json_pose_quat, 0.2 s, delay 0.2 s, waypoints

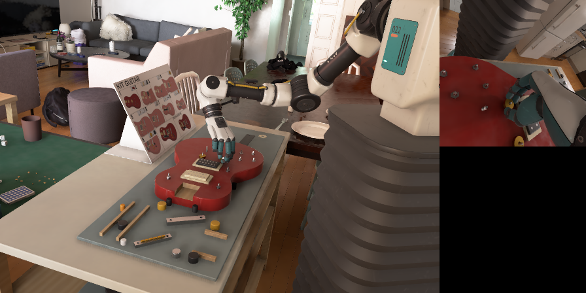R 342 -378 69, 0 0 -100, -35 94 0, 15, tips 14 32 124, 24 62 125, 6 61 125, -10 40 65, -21 39 59. Base. Camera 611 739 604, -20 -90 -40, -98 18 9
{"arm": {"position": [0.342, -0.378, 0.069], "rotation": [0.002, 0.178, -0.984, 0.000], "gripper": 0.015, "thumb": [0.014, 0.032, 0.124], "index": [0.024, 0.062, 0.125], "middle": [0.006, 0.061, 0.125], "ring": [-0.010, 0.040, 0.065], "little": [-0.021, 0.039, 0.059]}, "base": [0.000, 0.000, 0.000]}

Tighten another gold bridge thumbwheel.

{"arm": {"rotation": [0.003, -0.008, -1.000, 0.003], "gripper": 0.000, "thumb": [0.016, 0.046, 0.120], "index": [0.023, 0.055, 0.123], "middle": [0.006, 0.055, 0.123], "ring": [-0.010, 0.040, 0.061], "little": [-0.020, 0.040, 0.055]}}
